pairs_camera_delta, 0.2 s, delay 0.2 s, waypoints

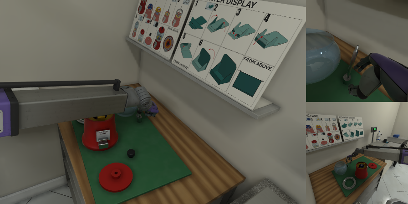R -49 64 1010, -36 64 68, 71 -29 64, 46, tips 15 17 122, 24 78 123, 7 79 123, -9 31 78, -18 32 70. Base. Camera 646, 12 -85 -51

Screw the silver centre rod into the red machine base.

position x=-1 y=+0 z=+0 rotation rx=+0.0 ry=+0.0 rz=-0.3 grip=-1 thumb thumb_x=+0 thumb_y=+0 thumb_z=+0 ring ring_x=+0 ring_y=+0 ring_z=-1 little little_x=+1 little_y=+1 little_z=+0 | base forward=+0 left=+0 turn_left=+0.1
